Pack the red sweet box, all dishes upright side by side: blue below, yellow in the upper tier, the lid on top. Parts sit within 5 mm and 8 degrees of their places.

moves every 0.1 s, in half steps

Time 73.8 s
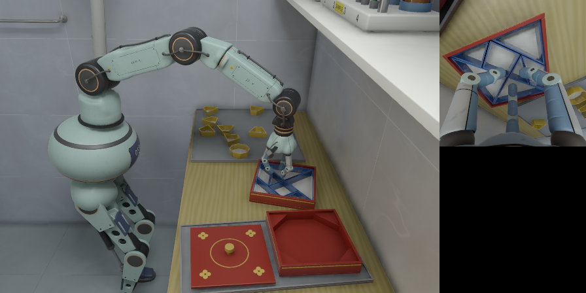C529 R553667507499600505455495589028t500477646i519511647m481511647e479567531

R489498450501566486500m491505500
R487498449499574484500
R487496447499574486500
R487498449501572486500
R487498447501574484500
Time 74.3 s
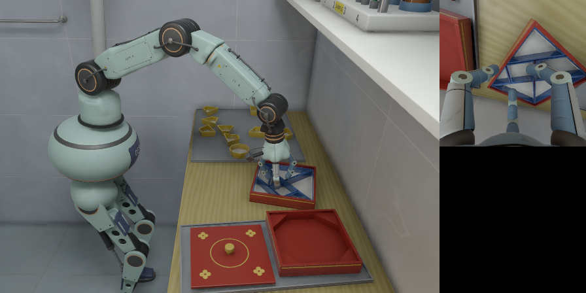C529 R550666492516599500523496597054t500465646i530517647m469517647e473559526

R489498448499574484500
R489498448499574486500
R489500448501574486500
R487500443501572484500
R487504433499566486500
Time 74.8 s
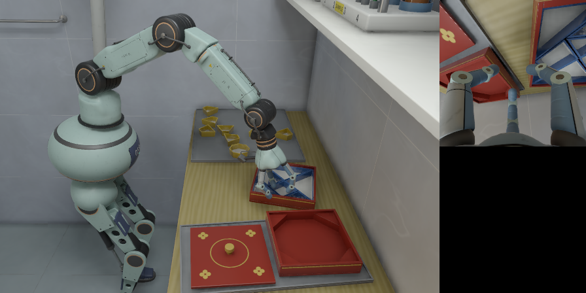C529 R547666477526596486579488560054t500465646i530517647m469517647e469556523

R486510429499558488500
R489514438500538492500
R492512454500518496500
R495506476
hold
